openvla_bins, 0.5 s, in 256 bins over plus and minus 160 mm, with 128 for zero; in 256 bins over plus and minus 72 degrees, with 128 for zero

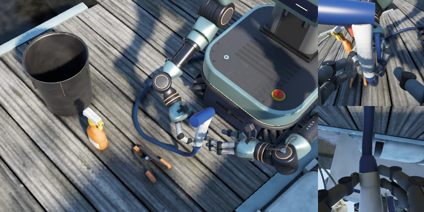R 134 117 1351, 53 84 -9, 75 -42 51, 26, tips 0 -25 145, 12 17 146, -12 19 146. L 194 103 1285, -74 -23 63, 67 -32 67, 71, tips 0 45 145, 12 -44 146, -12 -43 146. Camera 1388, 1 -53 -85

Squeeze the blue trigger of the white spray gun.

138 86 132 111 75 126 22 128 128 128 128 128 128 128 128 128 162 138 100 128 128 128 146 128 128 128 128 128 128 128 128 128
